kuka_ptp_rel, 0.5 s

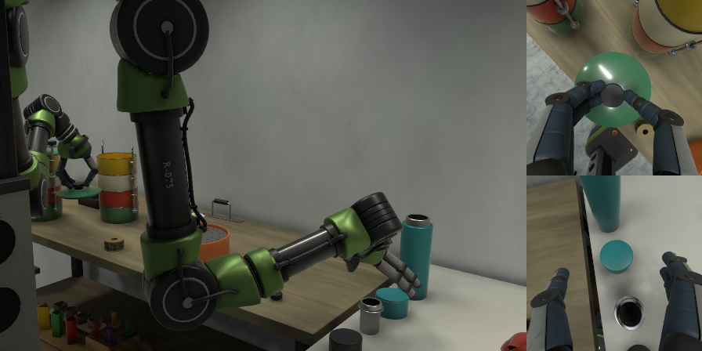R joints 33 -2 111 53 -91 59, 542 -368 893, 66 -9 -74, -14 -99 0, 126, tips 0 -75 146, 12 74 147, -12 74 147. L joints 48 19 104 43 -104 97, 493 564 959, 23 21 -95, 69 -72 0, 25, tips 0 21 144, 12 -20 146, -12 -23 146. Torso joints 616. Base. Camera -449 -790 1322, 79 58 -21, 59 -81 2

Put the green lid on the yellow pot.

L: PTP_REL {A1 -3.06, A2 12.27, A3 0.62, A4 -1.15, A5 -5.26, A6 13.80}
L: GRIP(10.5)
